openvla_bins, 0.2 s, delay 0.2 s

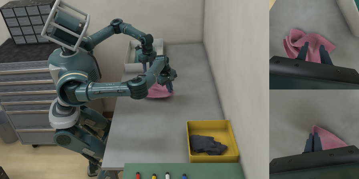R 210 3 1502, 30 77 57, -80 53 -28, 3. L 86 -123 1643, 6 83 55, 84 -34 42, 34. Base. Camera 1769, -12 -80 -58

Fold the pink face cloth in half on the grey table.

128 128 128 128 128 128 1 133 128 131 129 134 132 93 128 128 128
